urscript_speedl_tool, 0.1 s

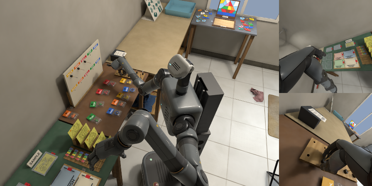R -145 1284 1515, 2 100 5, 48 -6 87, 21, tips 17 29 124, 25 68 124, 6 63 125, -14 60 121. L -110 743 379, 0 100 0, 99 0 15, 96, tips 17 13 122, 29 -106 123, 6 -107 125, -18 -107 121. Base. Camera 2098, 1 71 70, 100 -1 0

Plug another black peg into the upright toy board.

speedl(in_tool([0.000, 0.000, 0.000, 0.00, 0.00, 0.00]), a=5) # right
rq_move(219) # right
set_thumb([0.000, 0.011, 0.000]) # right
set_index([-0.001, -0.017, -0.008]) # right
set_middle([0.000, -0.015, 0.000]) # right
set_ring([0.002, -0.018, 0.000]) # right
speedl(in_tool([0.000, 0.000, 0.000, 0.00, 0.00, 0.00]), a=5) # left
rq_move(0) # left
set_thumb([0.000, 0.000, 0.000]) # left
set_index([0.000, 0.000, 0.000]) # left
set_middle([0.000, 0.000, 0.000]) # left
set_ring([0.000, 0.000, 0.000]) # left
set_base([0.000, 0.000, 0.00])
